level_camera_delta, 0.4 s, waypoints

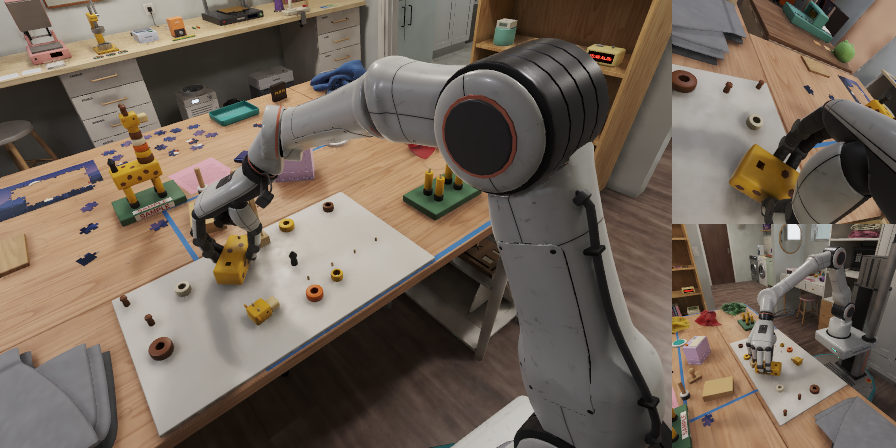R -251 532 592, -4 100 1, -99 -4 10, 48, tips 21 31 176, 33 100 178, 9 100 177, -14 57 88, -30 57 79. Base. Camera 586, -4 63 78, 100 7 0

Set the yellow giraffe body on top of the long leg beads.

R500490498500479500485t502527494i498486497m500487496r499502494l500502495 B500500500
